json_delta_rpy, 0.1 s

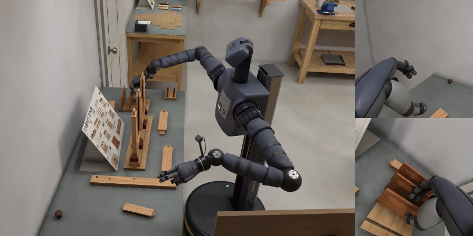R 493 -510 111, 1 -1 -100, 97 -26 2, 30, tips 15 24 124, 23 69 125, 6 69 125, -10 40 66, -22 39 60. L 508 401 241, 73 -27 -63, -62 -64 -45, 65, tips 15 -7 124, 23 -86 125, 6 -86 125, -10 -40 66, -21 -39 59. Base. Camera 759 1440 1268, -22 -80 -56, -97 23 5

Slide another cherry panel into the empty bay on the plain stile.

{"right": {"grip": 0.27, "thumb": {"thumb_x": 0.0, "thumb_y": 2.9, "thumb_z": 1.0}, "index": {"index_x": 1.0, "index_y": -4.0, "index_z": 0.0}, "middle": {"middle_x": 0.0, "middle_y": -4.0, "middle_z": 0.0}}}
